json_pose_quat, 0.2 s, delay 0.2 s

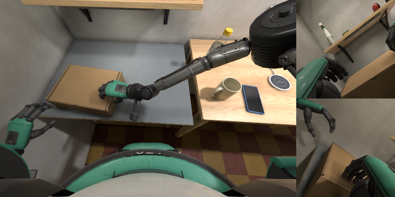R 363 179 82, 10 49 -87, 23 84 50, 42, tips 15 18 125, 21 75 125, 4 76 125, -12 76 122, -28 78 109. L 274 392 115, 75 -13 -64, -63 11 -77, 58, tips 15 -10 124, 21 -83 125, 4 -83 125, -12 -84 121, -27 -86 110. Base. Head 0 55. Camera 127 0 546, 46 0 -89, 0 -100 0
{"right": {"position": [0.363, 0.179, 0.082], "rotation": [0.019, 0.124, 0.958, 0.257], "gripper": 0.042, "thumb": [0.015, 0.018, 0.125], "index": [0.021, 0.075, 0.125], "middle": [0.004, 0.076, 0.125], "ring": [-0.012, 0.076, 0.122], "little": [-0.028, 0.078, 0.109]}, "left": {"position": [0.274, 0.392, 0.115], "rotation": [0.273, -0.586, 0.692, -0.322], "gripper": 0.058, "thumb": [0.015, -0.010, 0.124], "index": [0.021, -0.083, 0.125], "middle": [0.004, -0.083, 0.125], "ring": [-0.012, -0.084, 0.121], "little": [-0.027, -0.086, 0.110]}, "base": [0.000, 0.000, 0.000], "head": [0.001, 0.959]}

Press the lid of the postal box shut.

{"right": {"position": [0.363, 0.179, 0.076], "rotation": [0.018, 0.124, 0.959, 0.255], "thumb": [0.015, 0.019, 0.125], "middle": [0.003, 0.074, 0.125]}}
